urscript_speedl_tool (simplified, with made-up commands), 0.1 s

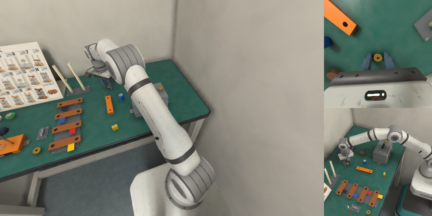R -337 541 630, 0 100 1, -93 0 36, 35. Camera 554, 0 77 64, 100 0 0

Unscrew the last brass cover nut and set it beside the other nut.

speedl(in_tool([0.001, 0.000, -0.112, 0.00, 0.00, 0.00]), a=5)
rq_move(175)
